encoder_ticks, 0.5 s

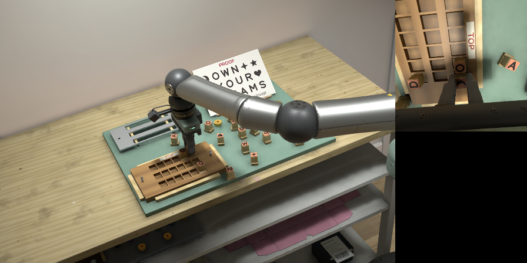R joints 6 83 -84 64 81 88 112, 577 -397 60, 0 0 -100, -1 -100 0, 17. Torso joints 515. Base. Camera 970 829 1107, -26 -75 -61, -91 41 -12
2113,2988,1092,2771,2966,3050,3318,17,515,0,0,2048

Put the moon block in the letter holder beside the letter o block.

2114,2993,1098,2772,2967,3042,3318,32,515,0,0,2048
